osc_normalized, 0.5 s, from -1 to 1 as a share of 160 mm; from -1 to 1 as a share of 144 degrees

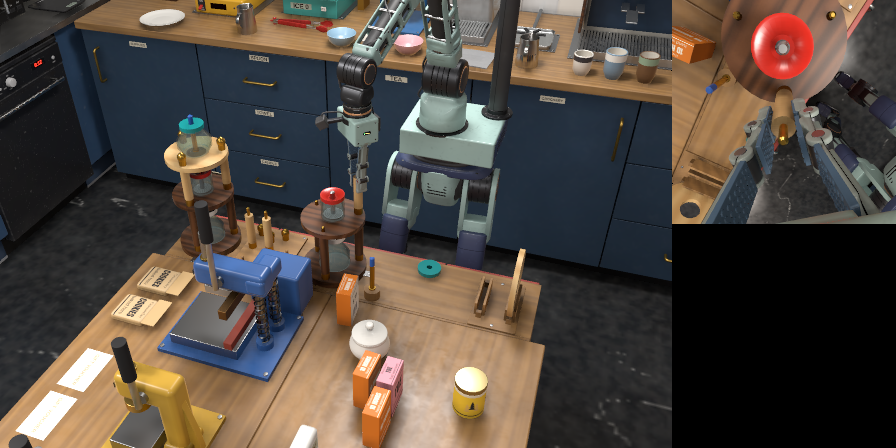R 480 -89 256, 1 0 -100, -69 -72 -1, 20. Base. Camera 1775 402 1172, -74 -31 -60, -37 93 -3

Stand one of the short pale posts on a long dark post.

[0.000, 0.000, 0.000, 0.000, 0.000, 0.000, 0.52, 0.000, 0.000, 0.000]
